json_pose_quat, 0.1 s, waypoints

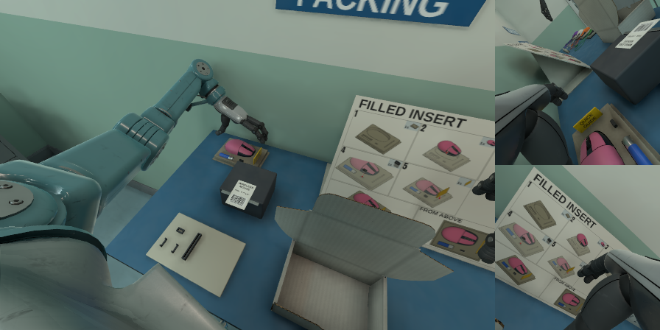R 469 -133 242, 0 0 -100, 100 0 0, 96, tips 15 -12 123, 21 106 124, 4 106 125. L 563 374 69, 3 -18 -98, -17 97 -18, 96, tips 15 36 107, 21 -129 107, 4 -130 108. Base. Head 36 47. Camera 157 47 503, 55 41 -73, 59 -81 0
{"right": {"position": [0.469, -0.133, 0.242], "rotation": [0.000, -0.707, -0.707, 0.000], "gripper": 0.096, "thumb": [0.015, -0.012, 0.123], "index": [0.021, 0.106, 0.124], "middle": [0.004, 0.106, 0.125]}, "left": {"position": [0.563, 0.374, 0.069], "rotation": [0.007, -0.085, 0.992, -0.092], "gripper": 0.096, "thumb": [0.015, 0.036, 0.107], "index": [0.021, -0.129, 0.107], "middle": [0.004, -0.130, 0.108]}, "base": [0.000, 0.000, 0.000], "head": [0.633, 0.814]}

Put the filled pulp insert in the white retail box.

{"right": {"position": [0.470, -0.133, 0.242]}, "left": {"position": [0.563, 0.374, 0.041], "rotation": [0.006, -0.085, 0.992, -0.092], "index": [0.021, -0.130, 0.107], "middle": [0.004, -0.131, 0.108]}}
